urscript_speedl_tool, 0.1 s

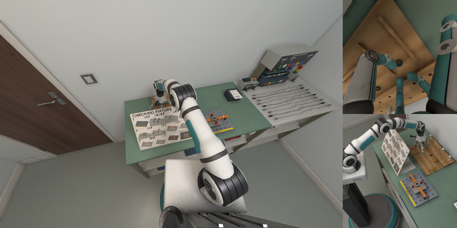R -89 818 680, 0 100 0, -17 0 99, 33, tips 0 -25 132, 112 -36 130, 14 20 133, -15 20 133, -112 -36 130. Base. Camera 860, 0 81 59, 100 0 0

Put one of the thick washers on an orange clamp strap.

speedl(in_tool([-0.007, 0.000, 0.054, 0.02, -0.01, -0.30]), a=5)
rq_move(201)
set_thumb([0.000, 0.000, 0.000])
set_index([0.000, 0.000, 0.000])
set_middle([0.000, 0.000, 0.000])
set_ring([0.000, 0.000, 0.000])
set_little([0.000, 0.000, 0.000])
set_base([0.000, 0.000, 0.00])
